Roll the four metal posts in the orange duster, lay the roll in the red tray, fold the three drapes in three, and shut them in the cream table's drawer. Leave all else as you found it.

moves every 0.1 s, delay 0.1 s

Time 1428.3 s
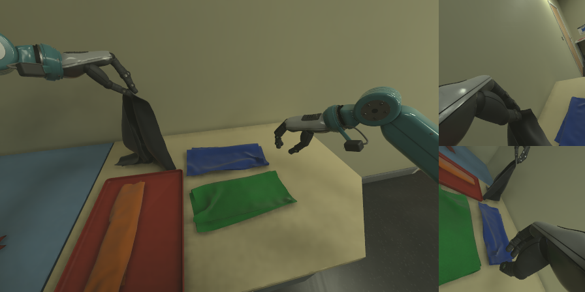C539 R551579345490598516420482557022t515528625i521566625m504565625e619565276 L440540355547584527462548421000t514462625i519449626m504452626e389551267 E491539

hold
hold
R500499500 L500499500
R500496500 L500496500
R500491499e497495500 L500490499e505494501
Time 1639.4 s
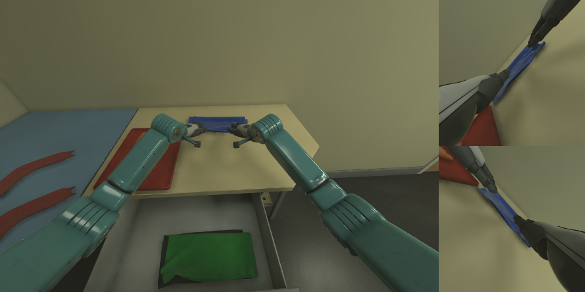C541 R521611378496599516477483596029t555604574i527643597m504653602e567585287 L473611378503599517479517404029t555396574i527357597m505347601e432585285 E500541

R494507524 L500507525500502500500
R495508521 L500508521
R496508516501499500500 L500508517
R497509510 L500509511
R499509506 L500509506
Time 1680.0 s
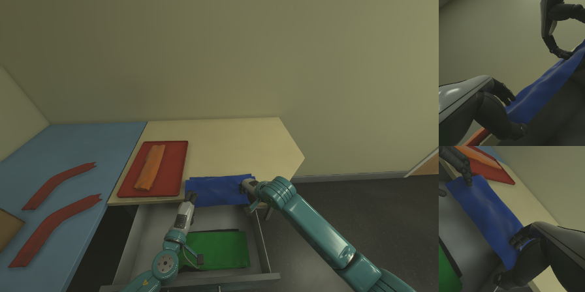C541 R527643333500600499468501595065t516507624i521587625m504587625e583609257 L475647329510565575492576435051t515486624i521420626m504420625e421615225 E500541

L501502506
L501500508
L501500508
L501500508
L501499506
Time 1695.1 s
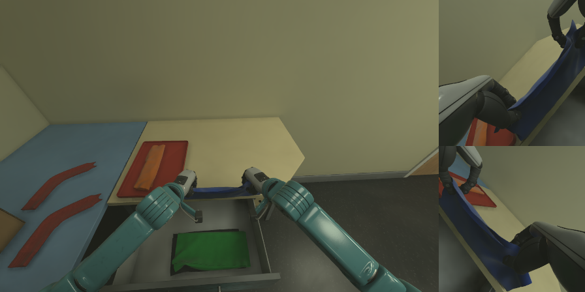C541 R525623333491596527470472591000t516541623i522555625m504555625e589608252 L475623330504596527488528405001t516461623i521446625m504444625e417611249 E500541

R496495490 L496494489
R495497490e500500499 L495497490
R494501490 L494501490
R493504490500501499500 L493505489500501501500
R493506490 L493507490
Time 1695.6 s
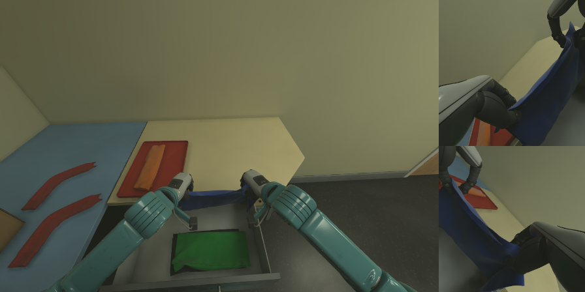C541 R522622327491596527470472591000t516541623i522555625m504555625e588609250 L472622323504596527487528405001t516461623i521446625m504444625e414611245 E500541

R493508491500501500500 L494508491500501500500
R494510494 L494510494
R495512496 L495512496
R496513498501500500500 L496513498501501500500e491498492
R497514500501501500500 L497514500e492498493
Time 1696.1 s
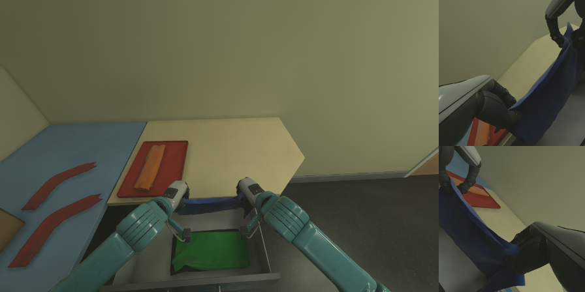C541 R519626324492596527471472591000t516541623i522555625m504555625e586611246 L469626320504596527486528405001t516461623i521446625m504444625e410610239 E500541

R497515501501501501500 L497514501e494498493
R498515501 L497515501501500500500e496499492
R498515501501500500500 L497515500
R497514500 L497515500501500499500
R497514501501501500500 L497514501501501499500
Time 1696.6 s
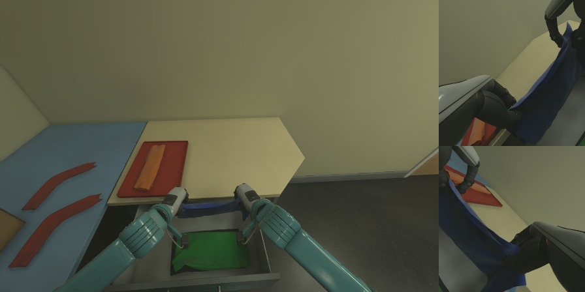C541 R518634324491595528472470591000t516541623i522555625m504555625e584613243 L468634321504596529486529406001t516461623i521446625m504444625e408610236 E500541

R498514501 L497514501501501500500
R498515501501500501500 L498514501
R498515502501500501500 L498515502501500500500
R499514502502500500500 L499515502502500500500
R499514503 L499514502
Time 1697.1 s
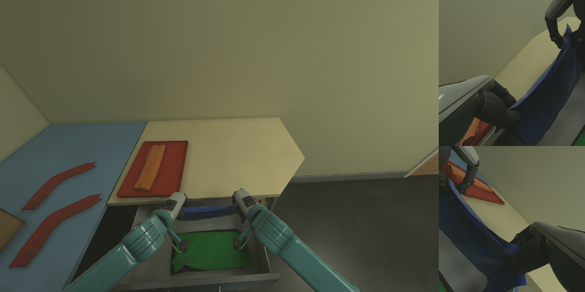C541 R517642325491595530473468591000t516541623i522555625m504555625e583614240 L467642322505595531485531406001t516461623i521446625m504444625e407610233 E500541

R499515503501500500500 L499514502501500499500
R499514503501500501500 L500514503501500499500
R500513502 L500513503501500500500
R500511502501500500500 L500511502501500500500
R500507502501500500500 L499508502501500500500
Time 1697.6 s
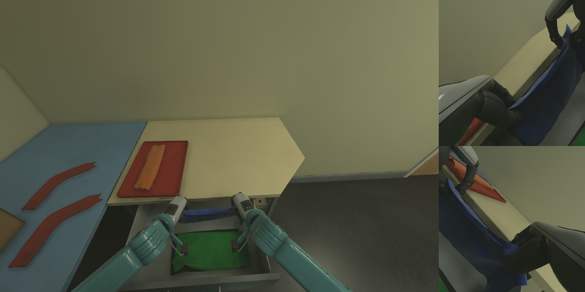C541 R516649327490594532473466590000t516541623i522555625m504555625e581614239 L466649323505594533485533407001t516461623i521446625m504444625e409611231 E500541

R500504501 L499504501
hold
R500501500 L500500500
hold
hold
hold
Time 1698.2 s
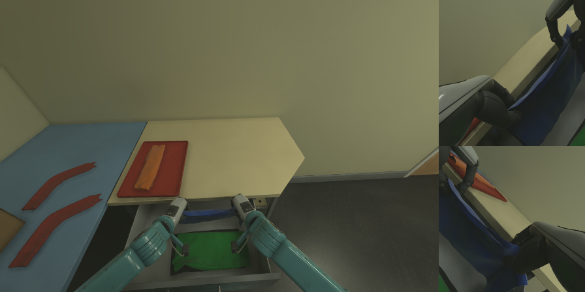C541 R516651327490594533473466590000t516541623i522555625m504555625e581614239 L466651323505594534485534407001t516461623i521446625m504444625e410611231 E500541

hold
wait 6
R500500500499500500500
R500500499498500500500i497483493 L500500499498500500500
R501501498496500499500 L501501499496500501500
R501502498495500498500m500492497 L501502498494500501500
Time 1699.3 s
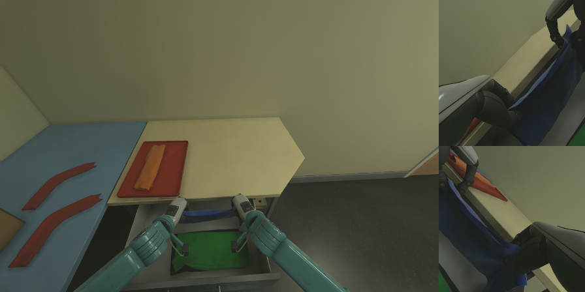C541 R516651326491595530473469591000t515541623i519555625m504555624e581614240 L466651323505595531485531406001t516461623i521446625m504444625e409611232 E500541

R501503497494500498500 L501503497493500501500
R501503497493500498500 L501502497493500501500
R501502497492500498500t504522490 L501503497493500501500e498498511
R501502497492500498500i501482492 L501503497493500502500
R501502497493500498500 L500503497492500502500t500490497i500508497m500503499
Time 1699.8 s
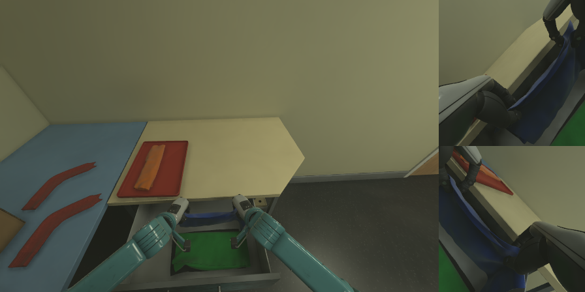C541 R517653324494598518472482594000t514540623i517555625m504554625e581614244 L467653321503598519484519403001t516461623i521446625m504445625e409610237 E500541

R502502497493500498500 L501502497492500501500t500491497i500507497
R502503497493500498500 L501502497493500501500t500488496i499509497m500504499
R501502497494500498500e500498509 L501502497494500501500t500490496i499508497
R501501498495500498500 L501502498495500501500t500488496i499509497m500504498
R501501499 Lt500489496i499508497
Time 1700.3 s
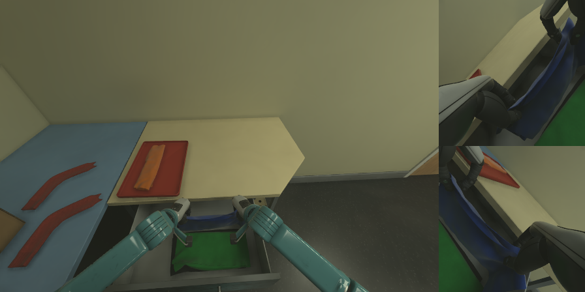C541 R518654322498600506471493596000t514540623i517555625m504554625e580613247 L468654319501600507484507402001t517461624i521446625m504445625e410610241 E500541

Lt500490497m500503499
L500500500499500500500
Lt500487495i500509496m500503498
L500500500500500500500t501484494i500511496m500505498
Lt500489496i500508497m500503498
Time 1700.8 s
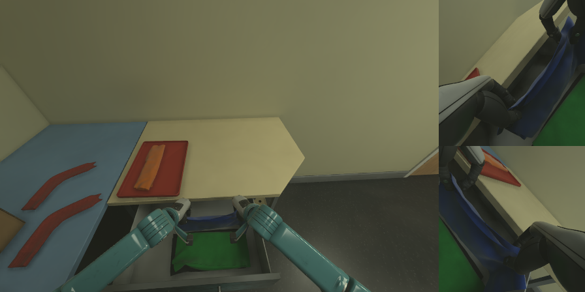C541 R518654322498600506471494596000t514540623i517555625m504554625e580613248 L468654319501600505484505401000t517461624i521446625m504445625e411610241 E500541

hold
hold
Lm501503499
hold
hold
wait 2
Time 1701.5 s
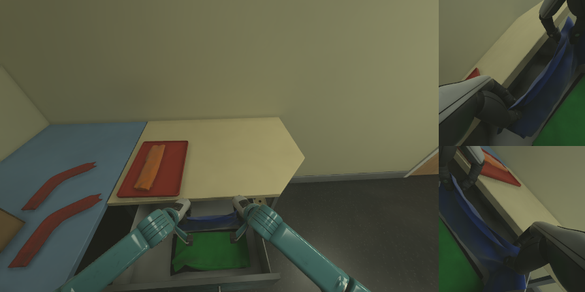C541 R518654322498600506471494596000t514540623i517555625m504554625e580613248 L468654319501600505484506401001t517461624i522446625m504445625e411610241 E500541

hold
hold
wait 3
R500501500499501500500 L500501501
R501503501 L500503501
R501506503 L501505502
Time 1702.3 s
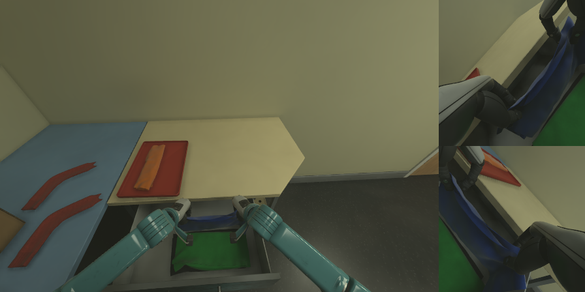C541 R518655322498600505472495596000t514540623i517555625m504554625e580613248 L468655319501600505484506401001t517461624i522446625m504445625e411610241 E500541

R501508504 L501507503
R501507503 L501508503
R500507502500500499500 L500507502
R498506499 L498506499
R495504496 L496504496
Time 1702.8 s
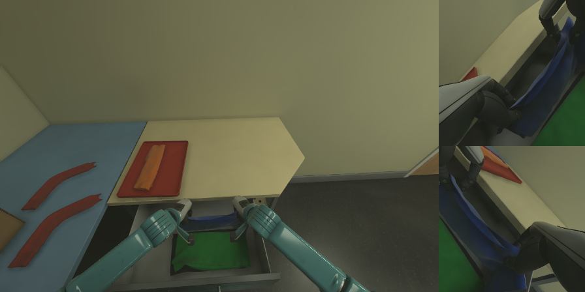C541 R518658324499600505472495596000t514540623i517555625m504554625e579613248 L468658320501600505484506401001t517461624i522446625m504445625e412611241 E500541

R494503494 L494503494
R494503494 L493503494
R495503494 L494504494
R496504494499500500500 L496504494
R497505493 L497504493
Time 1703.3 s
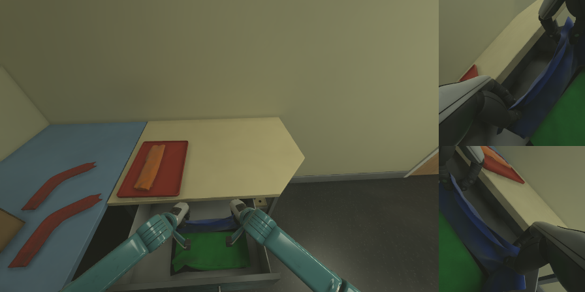C541 R515660321499600505472495596000t514540623i517555625m504554625e577614246 L465660317501600505484506401001t517461624i522446625m504445625e409610238 E500541

R498505492 L498505492
R499505492 L499505492499500501500
R500505493 L500505493
R500506493499500500500 L500505493
R500505493 L500505493
